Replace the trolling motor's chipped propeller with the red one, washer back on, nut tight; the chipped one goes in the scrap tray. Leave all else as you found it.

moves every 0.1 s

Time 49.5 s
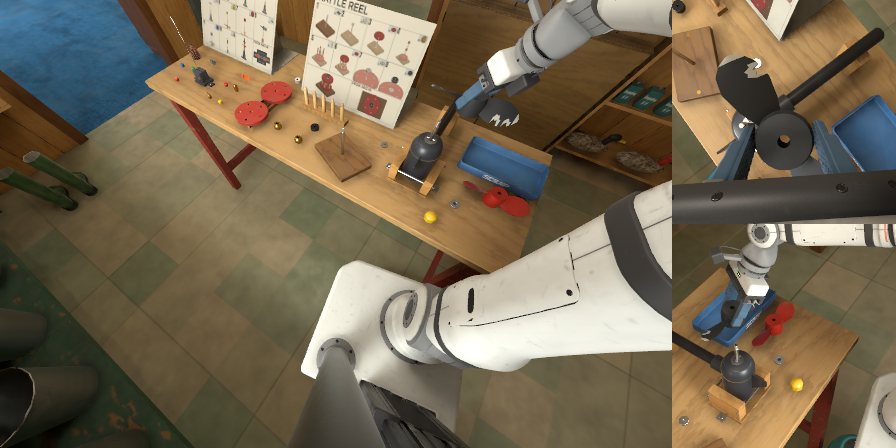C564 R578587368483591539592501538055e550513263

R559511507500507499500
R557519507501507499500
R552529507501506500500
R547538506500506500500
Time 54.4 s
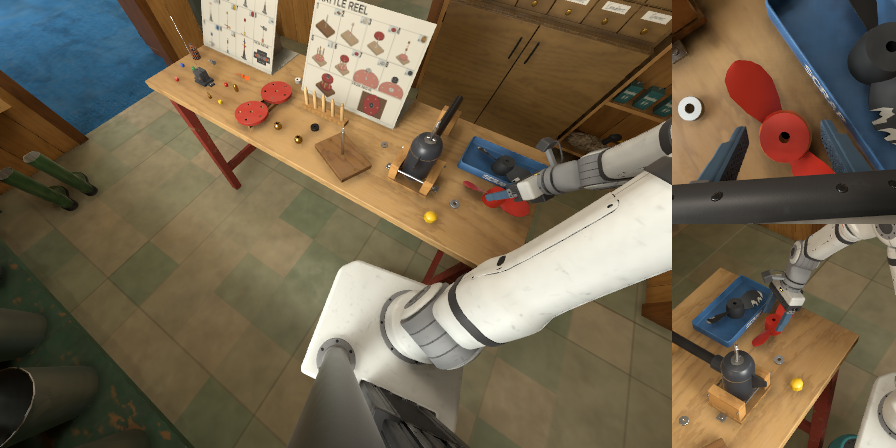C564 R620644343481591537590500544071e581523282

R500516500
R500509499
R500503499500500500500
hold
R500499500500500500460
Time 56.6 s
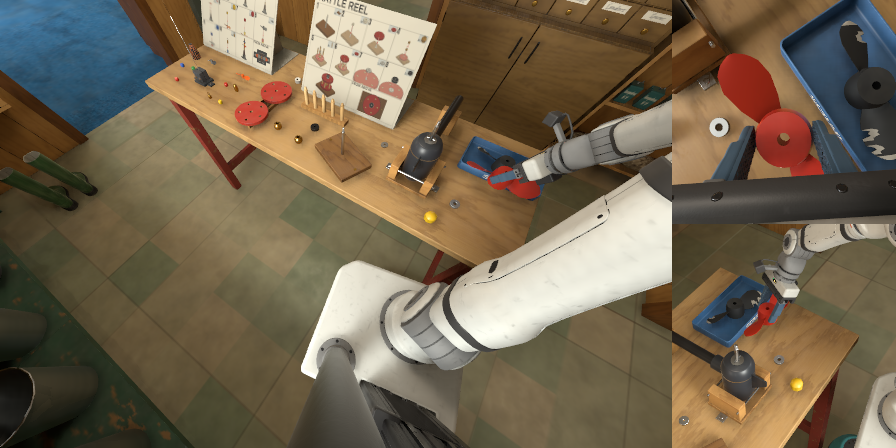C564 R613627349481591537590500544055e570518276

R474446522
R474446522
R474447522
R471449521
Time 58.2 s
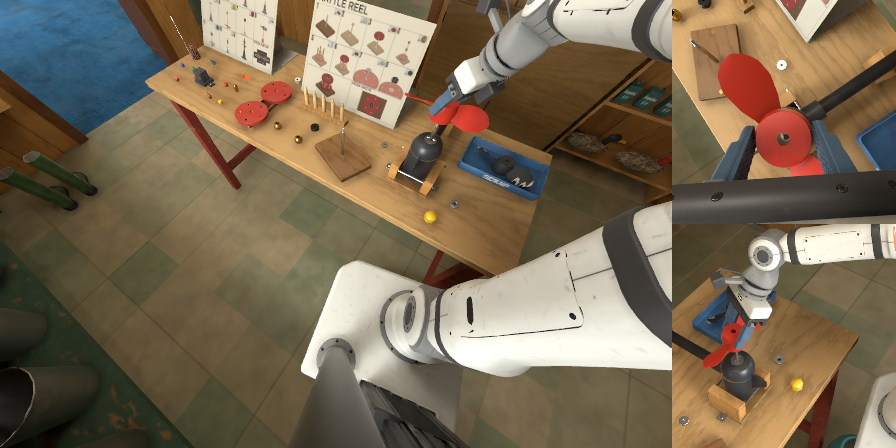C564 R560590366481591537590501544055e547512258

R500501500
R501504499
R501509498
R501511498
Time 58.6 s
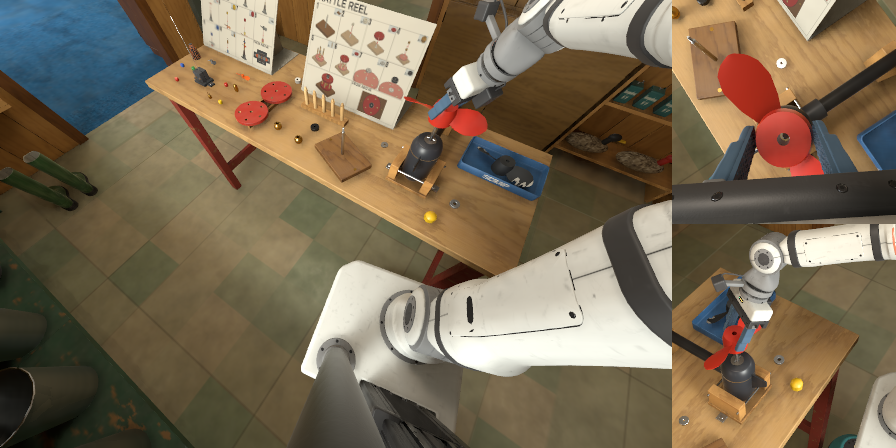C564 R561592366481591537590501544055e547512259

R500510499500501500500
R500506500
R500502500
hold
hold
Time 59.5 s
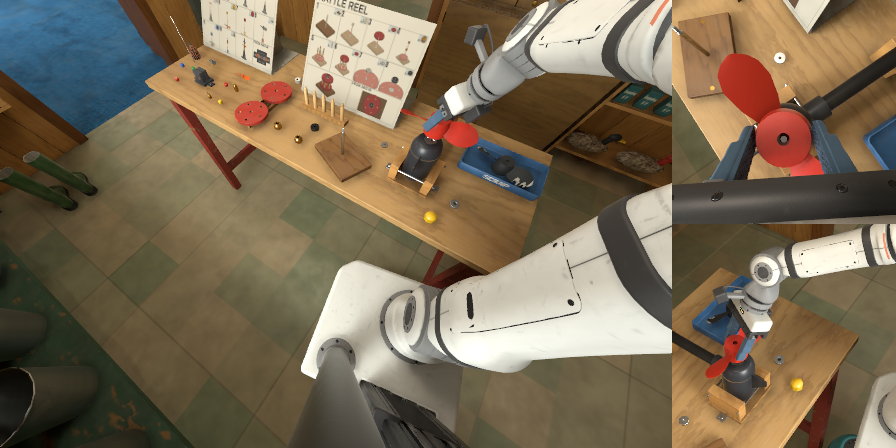C564 R561601366481591537590501544055e548512262

R500517499
R500513500
R500507499
R500502499
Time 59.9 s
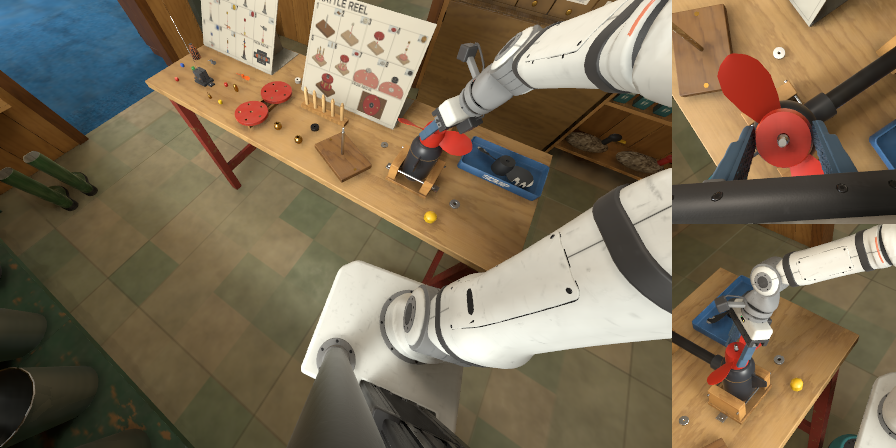C564 R561607365481591537590501543055e548513264

R500501500
hold
R500501500500500500512
hold
hold
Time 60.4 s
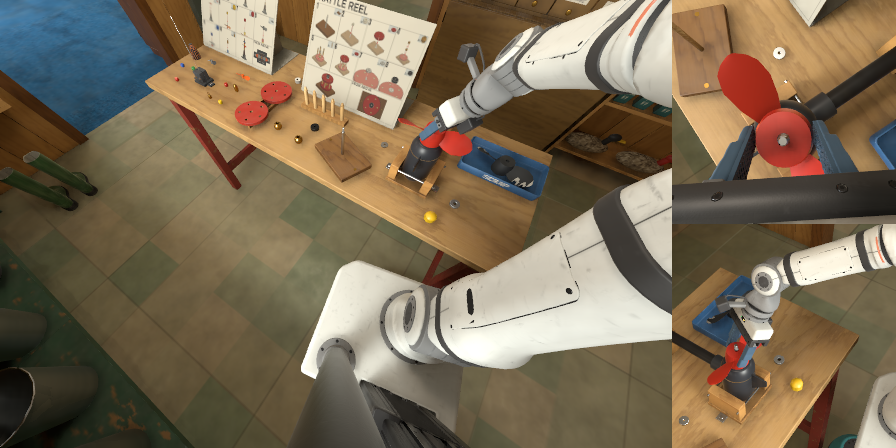C564 R561607365481591538590501543060e548513264

hold
R500497500
R500485500
R501472500
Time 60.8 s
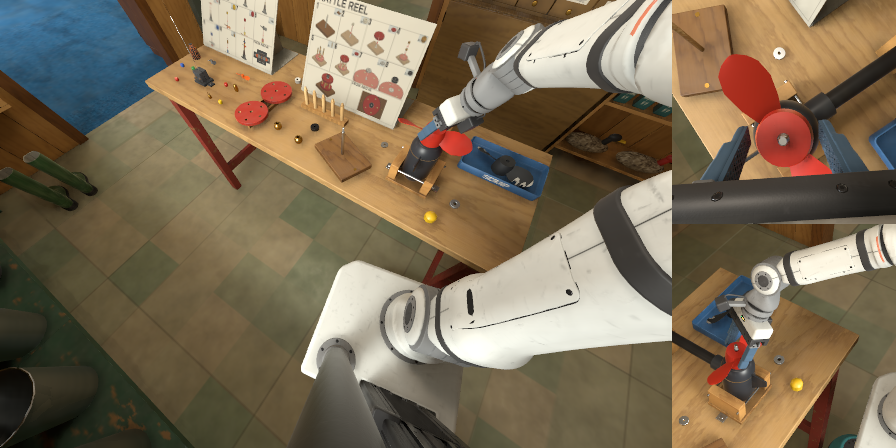C564 R561606365481591537590501543067e548512263

R505463494
R513461488500501500500
R526466476500504500500
R537474465500505500500
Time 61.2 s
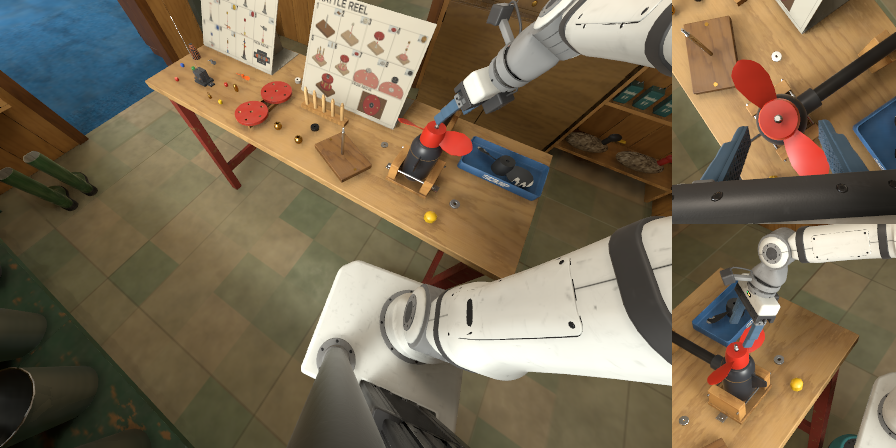C564 R566590360482591538591501541067e546512254

R543486458500506500500
R545500456500506500478
R541520461499506500500
R533537468499506499500
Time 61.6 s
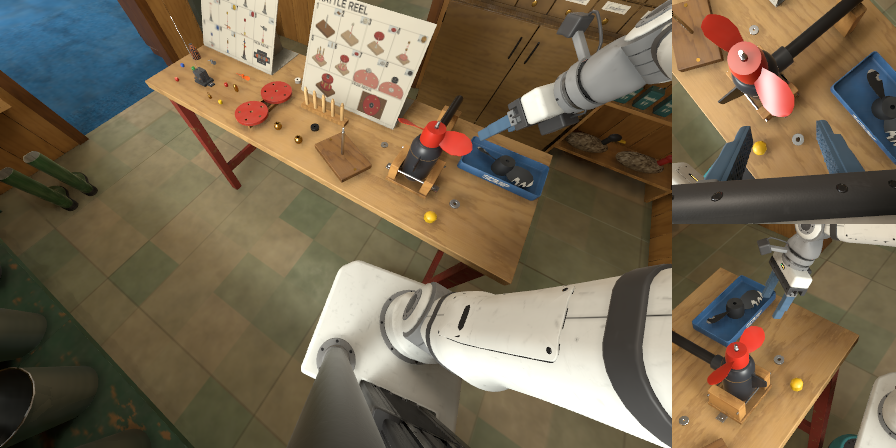C564 R582587345485590540594501535062e540512247

R520553480499506499500
R509562490500506499500
R504566497500506500500
R502565498500506500500
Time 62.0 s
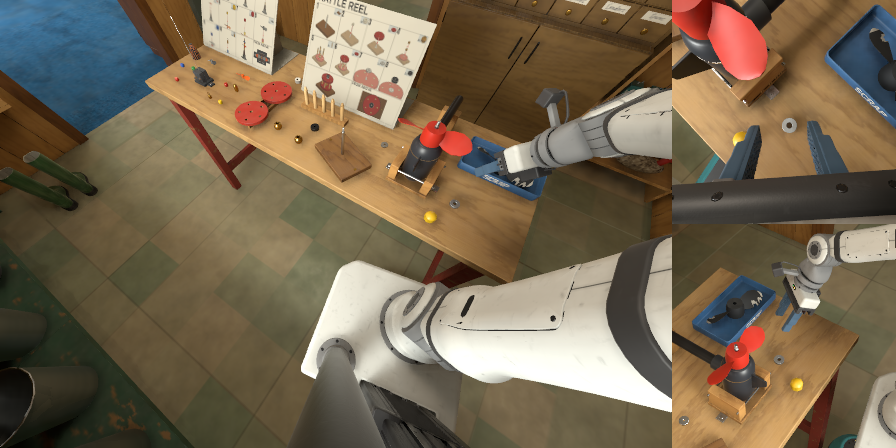C564 R590613337489590541597501525045e545512253

R502562498500506499500
R501558498500505499500
R501548498500504499500
R501535498499503500500
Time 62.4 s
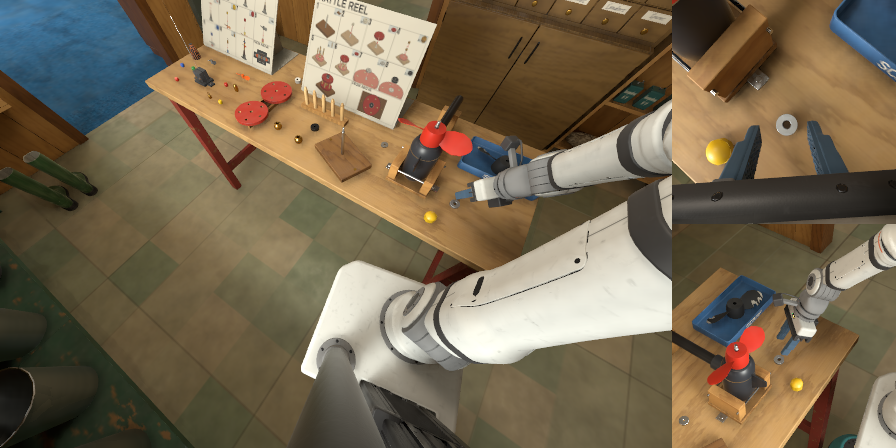C564 R590635337492590542598500519045e556514267

R500518498
R500506499
hold
hold
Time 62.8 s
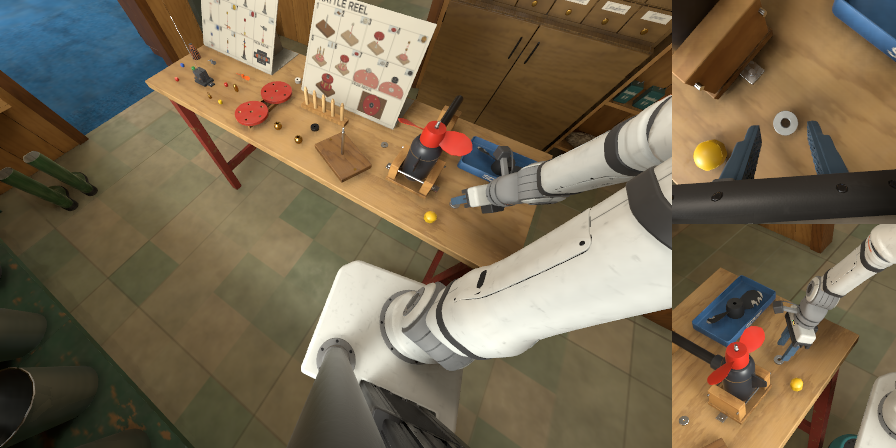C564 R591642337493591541599500517045e559514270

R500508506
R499517510501500499500
R499521508
R500517502
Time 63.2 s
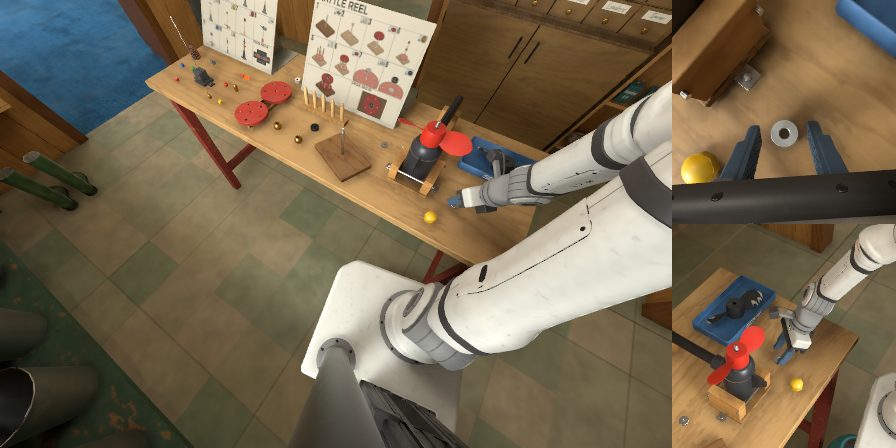C564 R590647339493591542599500517045e563516276

R500510500
hold
hold
R500499500500500500460
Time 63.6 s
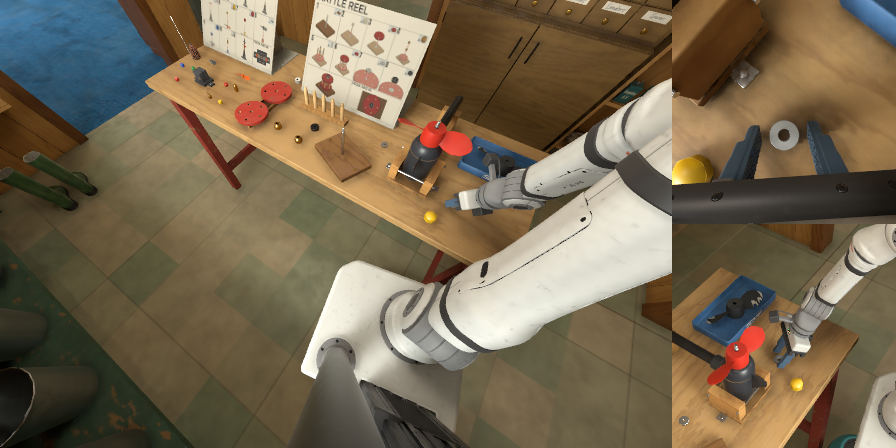C564 R591651339493590542599499517045e565517278

R500500500500500500460
R500500500500500500460
R500500499500500500466
hold
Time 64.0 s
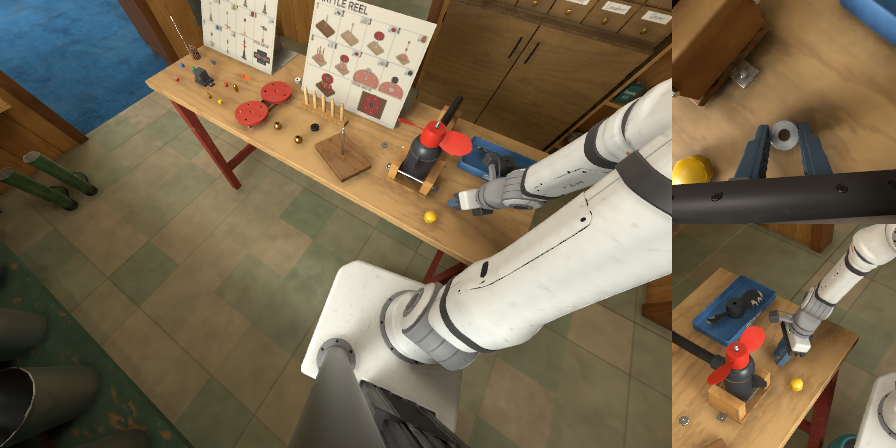C564 R590651339493591542599499517027e565517278

hold
hold
hold
R499487500
R498474499500501500500
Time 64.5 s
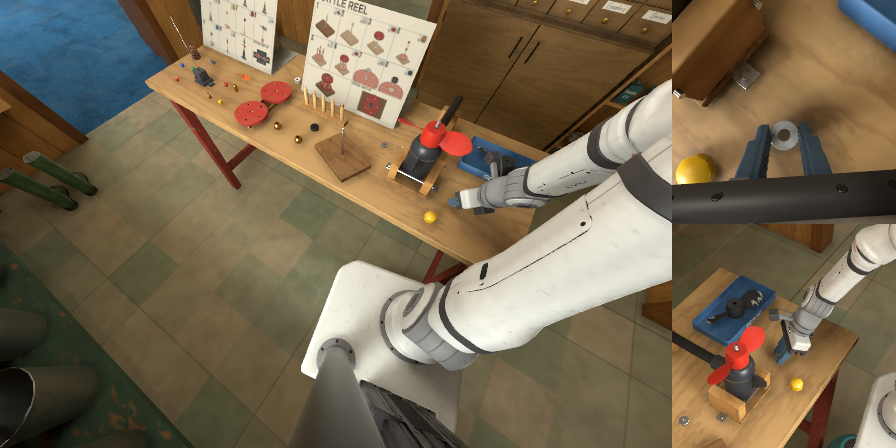C564 R590647339493590542599499517027e564517276

R493462494500502500500
R489456490500504500500
R485450487500505500500
R481448487500506500500
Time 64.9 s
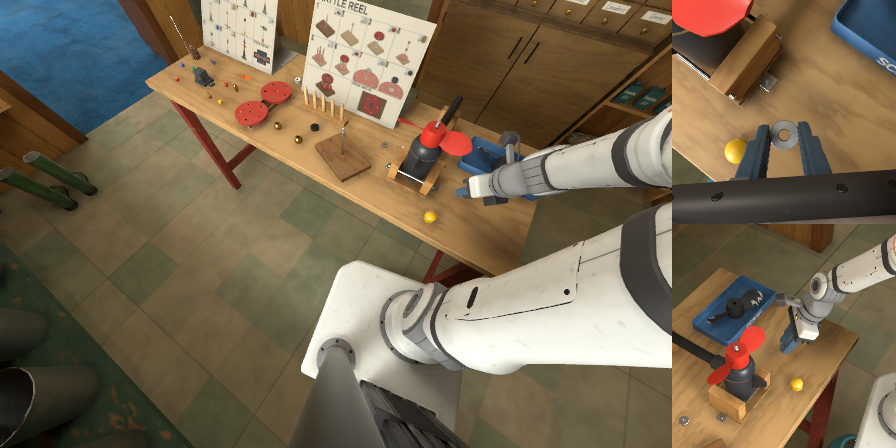C564 R586631336496590543599499512027e549512258

R478448493500507501500
R475449501500507501500
R472452511499506501500
R469455520500506500500
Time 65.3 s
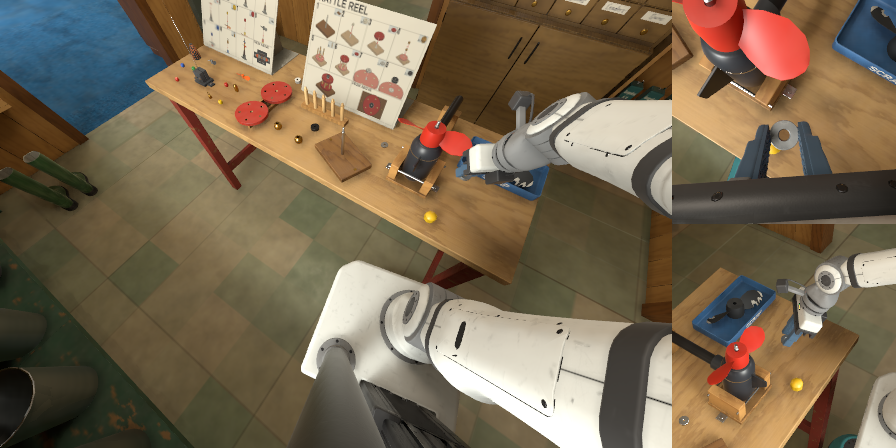C564 R574607336500591542600499501026e537514238

R468458527500506500500
R468461531500506501500
R473468538500507501500
R480475545500507501500
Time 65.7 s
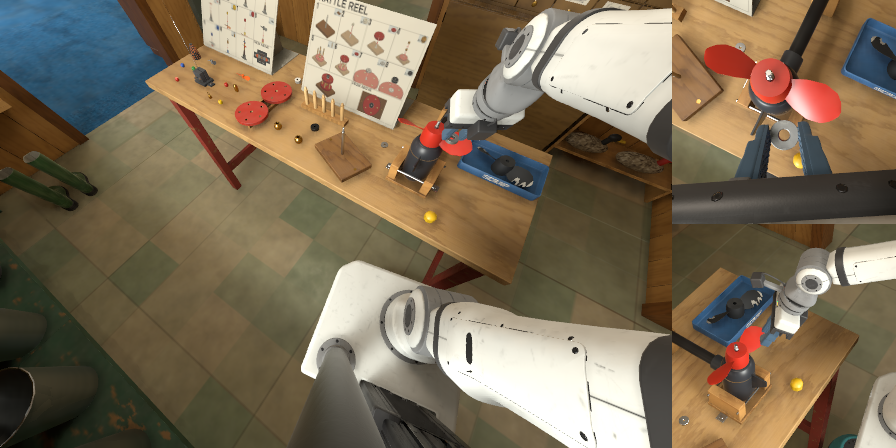C564 R563593348504591542600499493026e541514237

R490486547501506501500
R499497543501504500500
R502507529501502500500
R501511515
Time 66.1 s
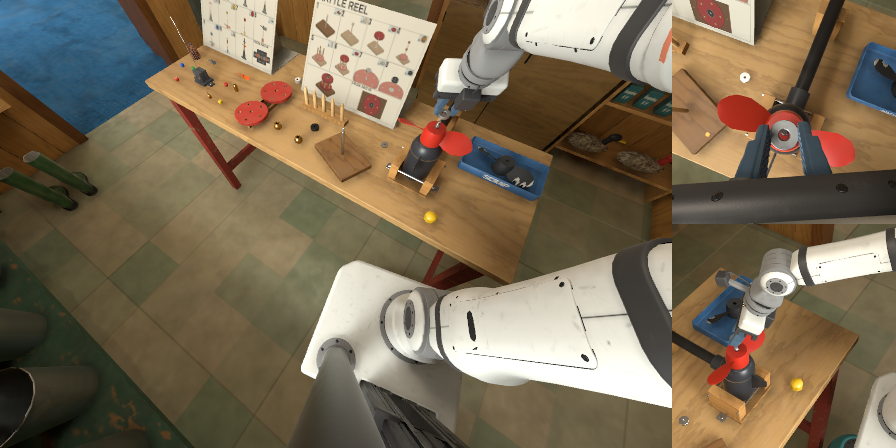C564 R561591364506591542599499486026e545512252

R500508505501501500500
R500503501
hold
hold
R500504499
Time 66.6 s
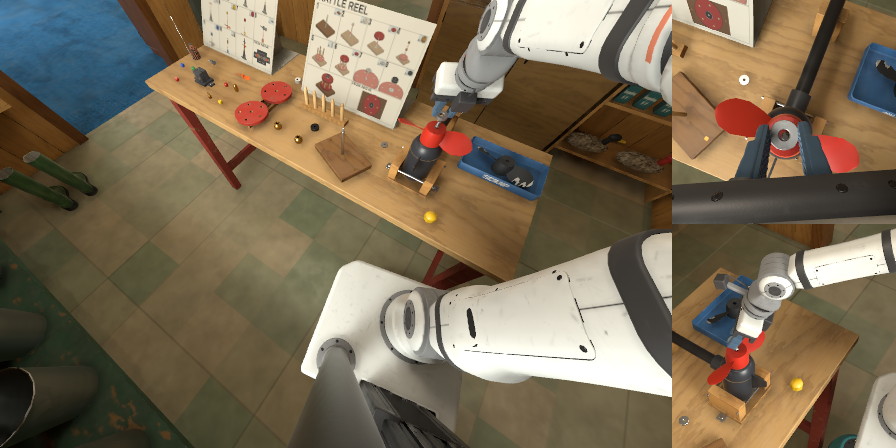C564 R561593366507590543599499485026e545512254

R501509498
R501512498
R500511500
R500511500
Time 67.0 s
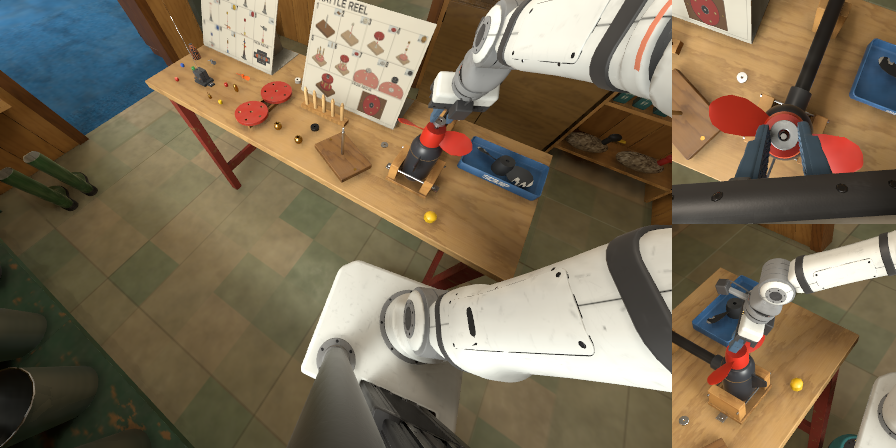C564 R562597366507590543599499485026e545512255

R500511500
hold
R500504501
hold
hold
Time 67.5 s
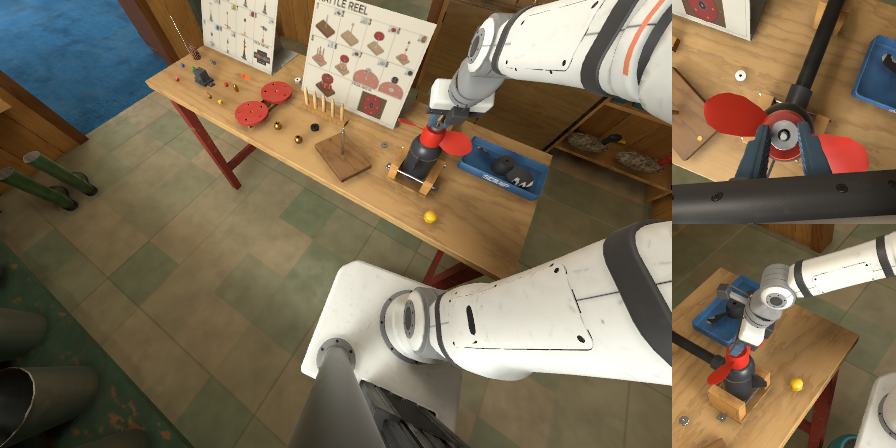C564 R562600365507590543599499485026e546512256

R500501501499500500515
hold
R500501501500500500500
hold
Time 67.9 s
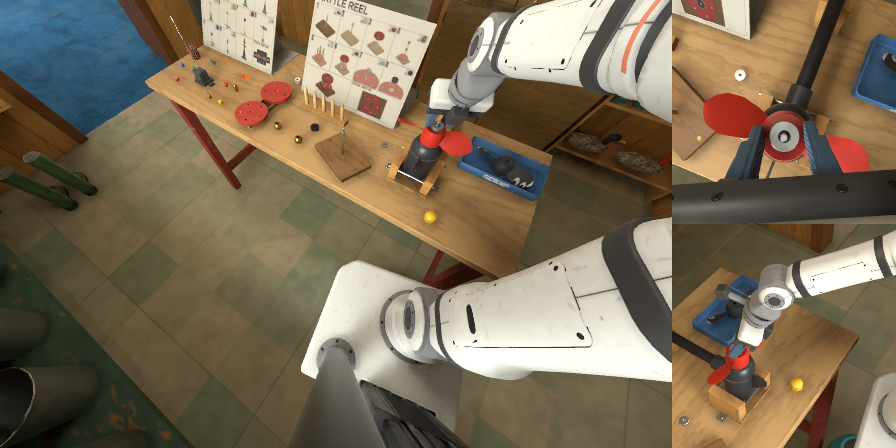C564 R562600366507591542599499485042e546512256

hold
R500500500
R500493499
R500480498
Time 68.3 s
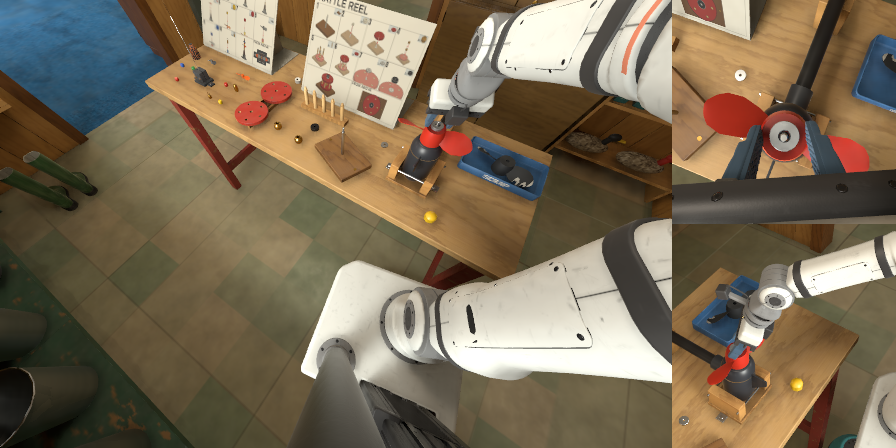C564 R562600366507590542599499485041e546512255

R496474486498501501506
R489481467494502501500
R487498452491503501500
R491517446488504502500
